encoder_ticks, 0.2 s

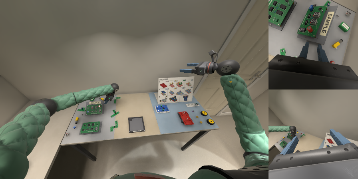R joints 7 47 20 126 -99 66 -14, 675 -434 532, 74 58 -34, 61 -79 -1, 110. L joints 64 30 -88 82 54 -108 -26, 803 226 99, -11 57 -82, 98 17 -1, 30. Torso joints 925. Base. Camera 147 -12 841, 74 -8 -67, -11 -99 0
2132,2584,2275,3485,926,2799,1893,110,2774,2389,1043,2981,2658,824,1752,30,925,0,0,2048

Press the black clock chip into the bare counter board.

2132,2584,2276,3486,926,2800,1893,110,2798,2305,1012,2832,2650,811,1720,30,924,0,0,2048
